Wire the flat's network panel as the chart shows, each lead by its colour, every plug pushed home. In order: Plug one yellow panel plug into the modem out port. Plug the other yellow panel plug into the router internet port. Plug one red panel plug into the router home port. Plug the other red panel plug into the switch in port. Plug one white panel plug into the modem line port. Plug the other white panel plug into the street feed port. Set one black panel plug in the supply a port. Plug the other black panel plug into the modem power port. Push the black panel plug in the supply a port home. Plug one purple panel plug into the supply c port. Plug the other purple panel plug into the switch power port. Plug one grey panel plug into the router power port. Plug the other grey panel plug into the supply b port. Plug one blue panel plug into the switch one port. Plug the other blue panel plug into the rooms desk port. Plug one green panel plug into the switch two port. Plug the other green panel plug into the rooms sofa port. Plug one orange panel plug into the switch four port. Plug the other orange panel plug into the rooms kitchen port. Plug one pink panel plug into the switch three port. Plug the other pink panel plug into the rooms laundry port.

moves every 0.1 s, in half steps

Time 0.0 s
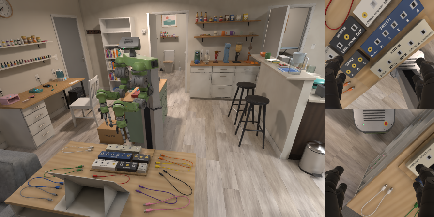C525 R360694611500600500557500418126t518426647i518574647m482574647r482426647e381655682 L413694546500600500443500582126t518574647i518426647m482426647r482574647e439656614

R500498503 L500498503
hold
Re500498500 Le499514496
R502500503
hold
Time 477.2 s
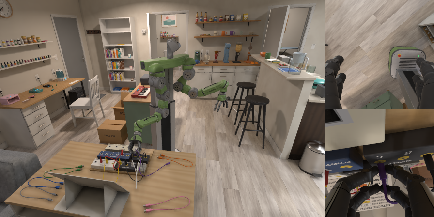C525 R432729535489555417597488480006t518493645i518515648m482507641r482493640e488694645 L637698668500600500421500439126t518574647i518426647m482426647r482574647e569663691

hold
Ri500480490
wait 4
R501510502
R500512503
R500512503
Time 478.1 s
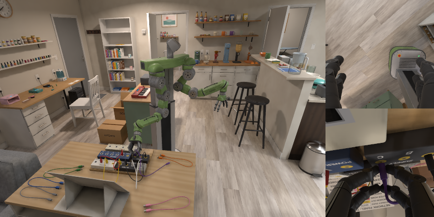C525 R431729535489555417597489480006t518494646i518516647m482507641r482493640e488694645 L637698668500600500421500439126t518574647i518426647m482426647r482574647e569663691

R500514503
R501516502
R502516503
R502516503
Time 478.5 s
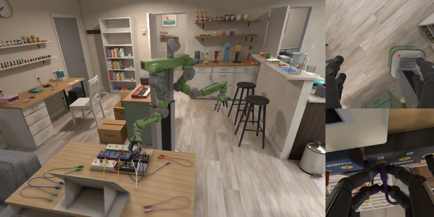C525 R431729535489555417597488480006t518494646i518516647m482507641r482493640e488694645 L637698668500600500421500439126t518574647i518426647m482426647r482574647e569663691

hold
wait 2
R502508503
R502500503
hold
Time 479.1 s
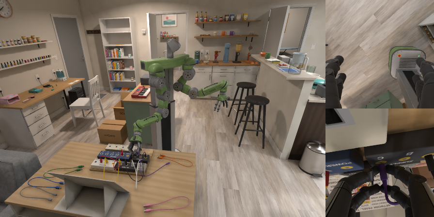C525 R431729535489555417597488480006t518494646i518516647m482507641r482493640e488694645 L637698668500600500421500439126t518574647i518426647m482426647r482574647e569663691

hold
hold
hold
hold
Rt500481501i500520501m500514506r500486506
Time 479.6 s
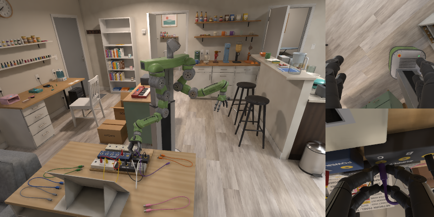C525 R431729535489556418597489480007t518493646i518516647m482507641r482493641e488694645 L637698668500600500421500439126t518574647i518426647m482426647r482574647e569663691

Rt500470501
Rt500472500i500521501
Rt500468496i500519498
Rt500484498i500509498
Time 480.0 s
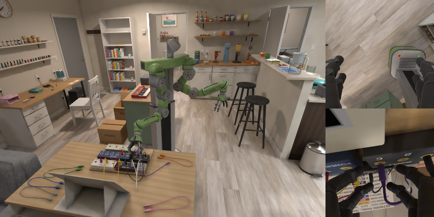C525 R432729535489556418597488480065t518460644i518541647m482521646r482480646e488694645 L637698668500600500421500438126t518574647i518426647m482426647r482574647e569663691

Rt500483500i500503499
Rt501492502
Rt501499504r500499500
Rt502509504i500499500
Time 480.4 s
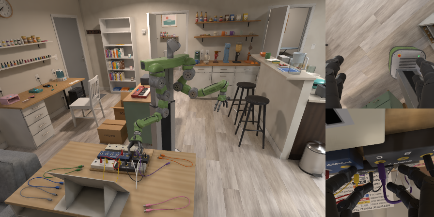C525 R432729535489556418597489480074t518452647i518541647m482521647r482479646e488694645 L637698668500600500421500439126t518574647i518426647m482426647r482574647e569663691

Rt502516503
Rt502522500
Rt502520496
R503504500t501510493
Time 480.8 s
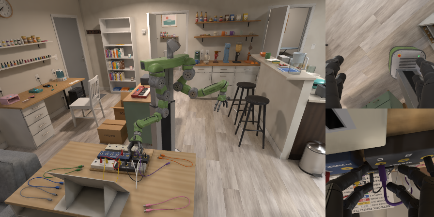C525 R432730535489556418597489480050t520475647i518541647m482521647r482479646e488694645 L637698668500600500421500439126t518574647i518426647m482426647r482574647e569663691

R503494500507498500500t499492498
R506488505514498500500t499485501
R506488508520496500500t499487502
R505494511526496501500t499493501
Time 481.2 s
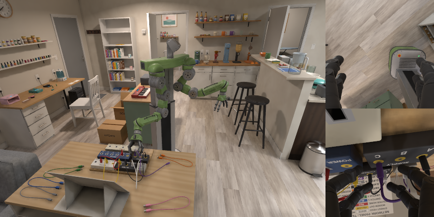C525 R433728536491564424598491480064t519461646i518541647m482521647r482479646e487693644 L637698668500600500421500439126t518574647i518426647m482426647r482574647e569663691

R504498509526496501500e482502481
R504498509526496501500e480502480
R501498509526496501500e480500475
R501498509526496501500e479498474
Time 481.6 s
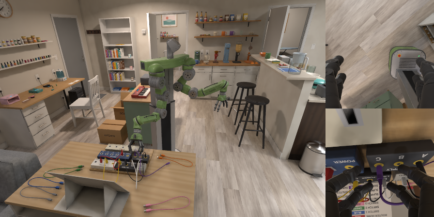C525 R434728538491577437598496482066t518460647i518541647m482521647r482479646e483693640 L637698668500600500421500439126t518574647i518426647m482426647r482574647e569663691

R501502509526496501500
R501500509523496501500
R500500507517498500500
R501500504514498500500
